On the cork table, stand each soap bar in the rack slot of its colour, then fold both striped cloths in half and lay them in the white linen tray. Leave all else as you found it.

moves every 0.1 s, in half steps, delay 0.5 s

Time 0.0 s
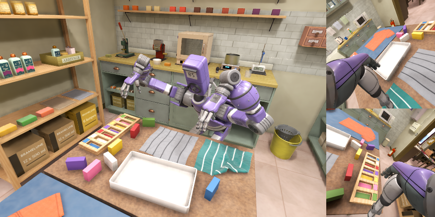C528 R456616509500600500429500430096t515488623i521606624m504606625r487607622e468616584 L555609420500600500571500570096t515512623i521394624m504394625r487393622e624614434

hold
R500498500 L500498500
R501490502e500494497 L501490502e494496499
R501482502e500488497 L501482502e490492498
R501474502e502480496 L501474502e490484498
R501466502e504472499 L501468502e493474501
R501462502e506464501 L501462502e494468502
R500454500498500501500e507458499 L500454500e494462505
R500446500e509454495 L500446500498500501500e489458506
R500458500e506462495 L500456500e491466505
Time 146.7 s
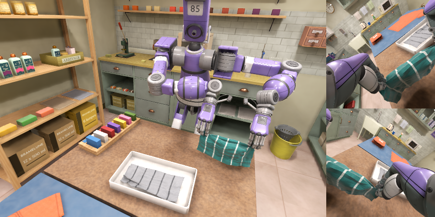C528 R556625423496600493456492410002t515535625i522551626m504553626r487547622e496583470 L602625402496600493544508590000t514467624i521457623m504454625r487453622e668561478

hold
hold
hold
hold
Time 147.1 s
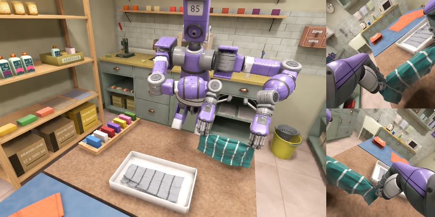C528 R556625423496600493456492410002t515535625i522551626m504553626r487547622e496583470 L602625402496600493544508590000t514467624i521457623m504454625r487453622e668561478

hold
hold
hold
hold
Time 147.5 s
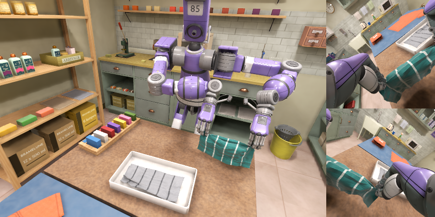C528 R556625423496600493456492410002t515535625i522551626m504553626r487547622e496583470 L602625402496600493544508590000t514467624i521457623m504454625r487453622e668561478

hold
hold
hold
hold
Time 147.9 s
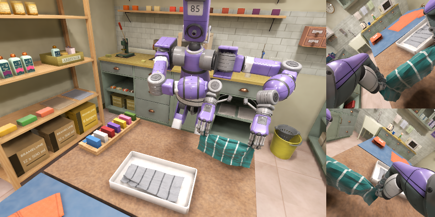C528 R556625423496600493456492410002t515535625i522551626m504553626r487547622e496583470 L602625402496600493544508590000t514467624i521457623m504454625r487453622e668561478

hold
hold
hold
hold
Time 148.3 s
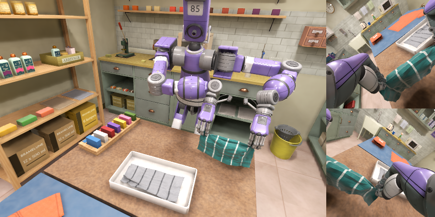C528 R556625423496600493456492410002t515535625i522551626m504553626r487547622e496583470 L602625402496600493544508590000t514467624i521457623m504454625r487453622e668561478

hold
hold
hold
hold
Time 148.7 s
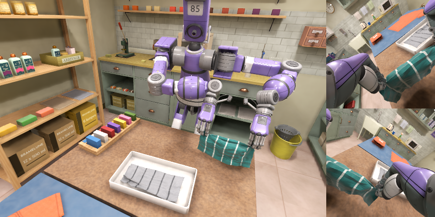C528 R556625423496600493456492410002t515535625i522551626m504553626r487547622e496583470 L602625402496600493544508590000t514467624i521457623m504454625r487453622e668561478

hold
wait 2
R487500500 L488500502497498500500
R473500502497498500500 L474500503
R453500503496498501500 L454500507496498501500
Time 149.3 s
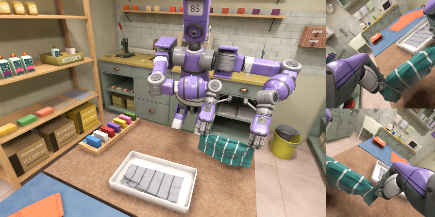C528 R556625423496600493456492410002t515535625i522551626m504553626r487547622e496583470 L602625402496600493544508590000t514467624i521457623m504454625r487453622e668561478

R436502504494496502500 L437500508494498502500t501496499
R429500505494496502500e429494517 L430500509494496502500
R427500506494496502500e427492521 L426500512494496502500
R423500507494496502500e426492527 L424500511493496504500
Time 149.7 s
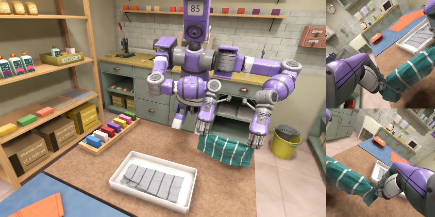C528 R554625423496600492457491410002t515535625i522551626m504553626r487547622e493584470 L600625403496600492543509590000t514467624i521457623m504454625r487453622e667561477

R419500505493496504500 L422500513493496504500
R419500505493496504500 L421500511494496502500
R417502506493496504500 L418502511493496504500e441498429
R414502506493496504500 L416502512493496504500
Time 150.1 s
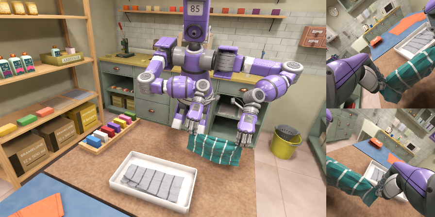C528 R541625424495599488459487410002t515536625i522551626m504553626r487547622e483583473 L587625404495599488541513590000t515467624i521457623m504454625r487453622e664561470

R413500505493496504500e430484553 L416500512493496504500
R411502506494496502500e430482560 L414500512493496504500
R409500506493496504500e433484566 L410500510493496504500
R408504501491496505500e441488570 L409506506493494504500
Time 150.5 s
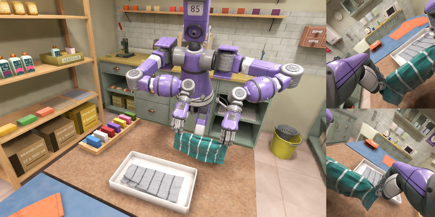C528 R521625425493598482463481409002t515536625i522551626m504553626r487547622e462582483 L568625407493598482537520591000t515466624i521456623m504454625r487453622e652561452

R409512490491496505500e450492565 L411512496490494503500
R429524468488496505500e473502540 L430522472488498505500
R451536447488498505500 L455536449488500505500
R471538436490500503500 L473538436490500503500
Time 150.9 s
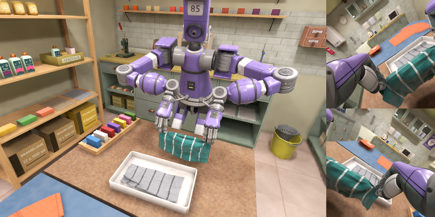C528 R502625426492597476466475409002t515536625i522551626m504553626r487547622e448579495 L549625409491597476534526591000t515466624i521456623m504454625r487453622e635563438

R478540435 L479542434494500502500e472520495
R480538441 L480540438e472514495
R481540443 L483538442e473514496
R483538444 L484536443e472516497
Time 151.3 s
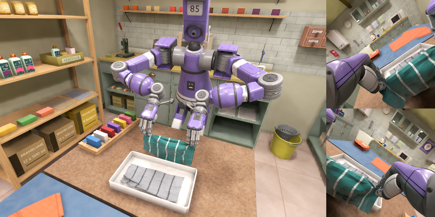C528 R486630419489594468469467411002t515536625i522551626m504553626r487547622e441579504 L534629403489594468531534589000t515466624i521456623m504454625r487453622e618568431

R483536444500500500500 L483536444e469516497
R482536447502500499500 L484536446502500499500
R483538452503500497500 L485536450504500499500
R485536453504500499500 L485534453504500499500
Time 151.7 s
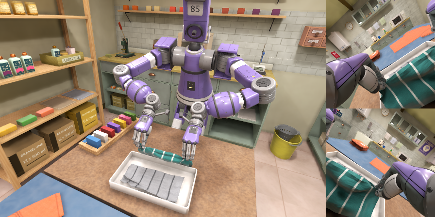C528 R482638406489594467469465412002t515536625i522551626m504553626r487547622e446583499 L529638390489593466530536588000t515466624i521456623m504454625r487453622e612572430

R487534456504500499500e536504468 L486532455504500499500
R488530461506500498500 L488532461504500499500
R487528462506500498500 L488530463506500498500
R488528466504500499500 L488528466506500498500
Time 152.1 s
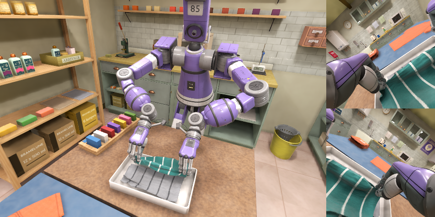C528 R478646395489594468469466411002t515536625i522551626m504553626r487547622e452586493 L525646378489594468531534589000t515466624i521456623m504454625r487453622e605576430

R489526471504500499500 L489524468504500499500
R491520476 L492520478504500499500e470506501
R496512485502502499500 L496512485e479500499
R498506494
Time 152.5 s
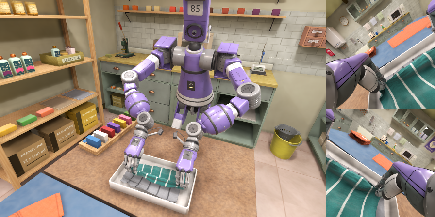C528 R475652387491595472469470410002t515536625i522551626m504553626r487547622e458586488 L523652370490595471531531590000t515466624i521456623m504454625r487453622e599578430

R500500497500500500500
hold
hold
hold
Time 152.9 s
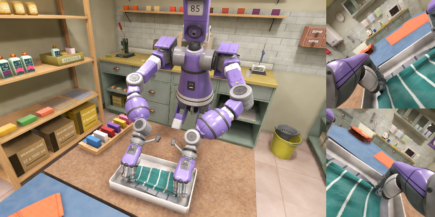C528 R473657381491596475469473409002t515536625i522551626m504553626r487547622e466588483 L521657365491596475531527591000t515466624i521456623m504454626r487453622e592581430

hold
Rt500508498i499497499m500497499r500501500 Lt501497499i500498501m501500499r500499500
Rt500502499i500506501m500503499r500508500 Lt500501500i501491503m500492500r500492500
Rt500496499i500511500m500509499r500513501 Lt500504500i501485502m500488500r500487501
Rt500493499i500512499m500511499r500515500 Lt500506501i500483502m500485500r500485500
Rt500492500i500511499 L499500498i500485501m500488500
Rt500495500i500505499r500507499 Li500491500r500494499
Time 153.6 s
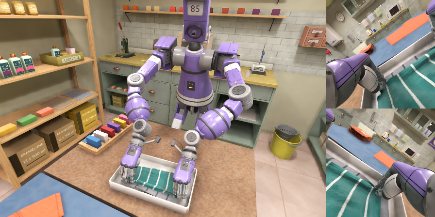C528 R473658380492596475468474409002t515536625i522551626m504554626r487547622e467589482 L521657364491596474531527591000t515466624i521456623m503454626r487453622e591580430

Ri500502500 Lt500501500i500496499
hold
Lr500499500
hold
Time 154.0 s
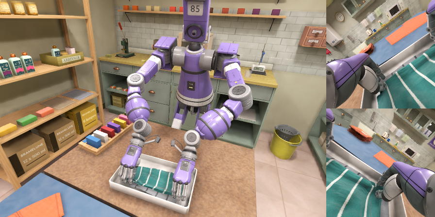C528 R473658380492596475468474409015t515532624i521561626m504563625r487561622e467589482 L521658364491596474531527591014t515470624i521442626m504440625r487439622e591581430

R499498498498500501500 L499498498
R497494497496500501500 L499494496496500501500
R495488491491500502500t500499500i500501500m500501500r500501500 L497486490491500502500t500501500i500499500m500499500r500499500
R494478484488500505500 L496478485488500505500
R493468479484500506500t500497500i500503500m500503500r500503500 L493466479482500507500t500503500i500497500m500497500r500497500
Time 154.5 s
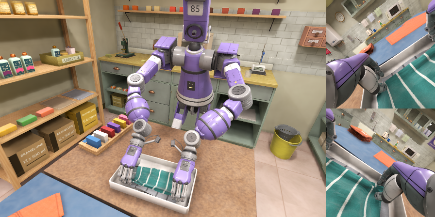C528 R473658380492596475468474409021t515529624i521565625m504565625r487565621e467589482 L521658364491596474531527591021t515471624i521435625m504436625r487435621e590581430

R495460481479500507500 L495460481479500507500
R499456496484500506500t500494500i500505500m500505500r500505500e479490509 L497456497485500504500t500505500i500495500m500494500r500495500
R507450518t500492500i500508500m500508500r500508500 L505450519t500508500i500492500m500492500r500492500
R512448539500500500500t500495500i500505500m500505500r500505500 L515446540500500500500t500505500i500495500m500495500r500495500e545462491
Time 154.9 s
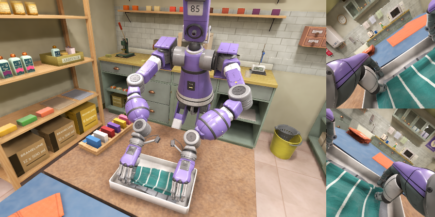C528 R472655378490595469469468411022t515528624i521566625m504566625r487566621e467589483 L520655362490595469531532589022t515472624i521434625m504435625r487434622e591581430

R516448554506500498500t500492500i500508500m500508500r500508500 L521448553504500499500t500508500i500492500m500492500r500492500e549458493
R516448567509500498500t500497500i500503500m500503500r500503500 L528450562506500498500t500503500i500497500m500497500r500497500e554458497
R515458578510500497500t500492500i500507500m500508500r500508500 L535460570510500497500t500508500i500493500m500492500r500492500e558464501
R516470585512500495500t500492500i500507500m500508500r500508500 L541470578512500495500t500508500i500492500m500492500r500492500e558470504
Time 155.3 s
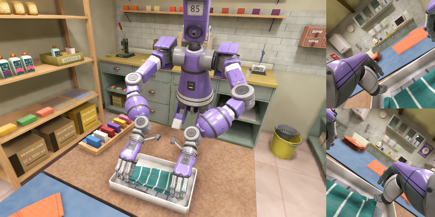C528 R472645377486590460470457415033t515523624i521571625m504571625r487571621e462587485 L520645361487590460529543586033t515477624i521429625m504429625r487429622e595578430

R514476589513500497500 L543476581513500494500e556472508
R515480594515498496500 L548480583515500496500e553474511
R514478595515498496500m500501500 L548480583515500496500
R514484582515500496500 L541486572513500494500
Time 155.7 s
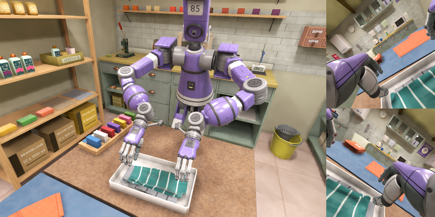C528 R476635391488592464470462413046t515517624i521578625m504578625r487578621e450580493 L525634374488592463530539587046t515483624i521423625m504422626r487422622e607570429

R508488560510500497500e480482527 L529488554509500495500
R504494533506500498500 L517494530506500498500
R501498514 L507498512
hold
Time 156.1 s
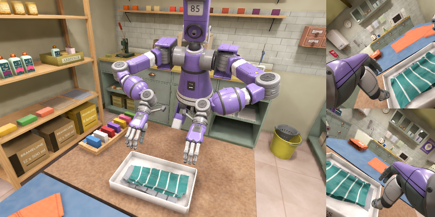C528 R479630411491596472469470410060t515510624i521584625m504585625r487585621e441576503 L535629392490595472531530590060t515490624i521415625m504415625r487415622e619565431

hold
hold
hold
hold
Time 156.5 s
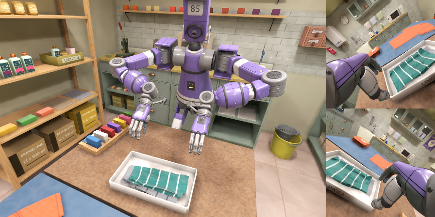C528 R480628420492597476468475409060t515509624i521584625m504585625r487585621e438574507 L540628400492597476531526591060t515490624i521415625m504415625r487415622e623564433

hold
hold
hold
hold
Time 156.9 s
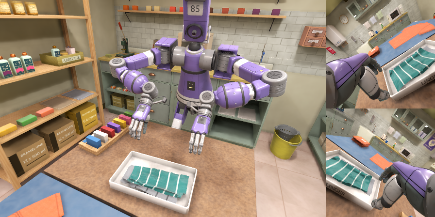C528 R480628420492597477468475408060t515509624i521584625m504585625r487585621e438574507 L540628400492597476531525592060t515490624i521415625m504415625r487415622e624564433

hold
hold
hold
hold
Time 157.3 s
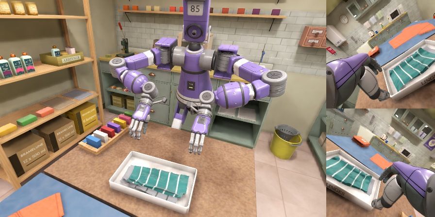C528 R480628420492597477468475408060t515509624i521584625m504585625r487585621e438574507 L540628400492597476531525592060t515490624i521415625m504415625r487415622e624564433

done
